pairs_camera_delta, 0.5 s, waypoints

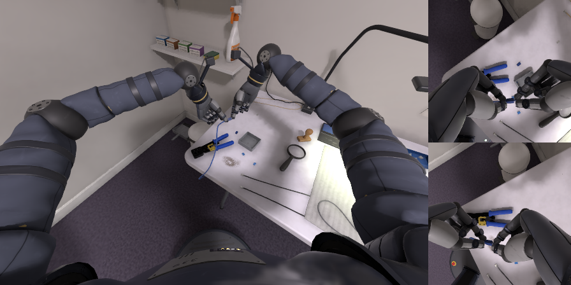R 77 -106 566, -35 93 6, -13 -12 98, 0, tips 15 41 124, 16 53 126, 6 44 66, -10 42 58, -22 41 53. L 41 -91 561, 77 56 31, 37 0 -93, 0, tips 14 -41 124, 17 -53 126, 7 -45 62, -10 -43 56, -22 -42 51. Base. Head -6 52. Camera 1319, 0 -62 -78

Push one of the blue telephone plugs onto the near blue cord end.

R: thumb thumb_x=+1 thumb_y=+12 thumb_z=-3 index index_x=+2 index_y=-12 index_z=-4 middle middle_x=+0 middle_y=+1 middle_z=-3 ring ring_x=-1 ring_y=+1 ring_z=-2 little little_x=+0 little_y=+0 little_z=-1 | L: position x=+0 y=+0 z=+0 thumb thumb_x=+3 thumb_y=-11 thumb_z=-4 index index_x=+2 index_y=+11 index_z=-4 middle middle_x=+0 middle_y=+0 middle_z=+0 ring ring_x=+0 ring_y=+1 ring_z=+1 little little_x=+1 little_y=+1 little_z=+1 | base forward=+0 left=+0 turn_left=+0.0
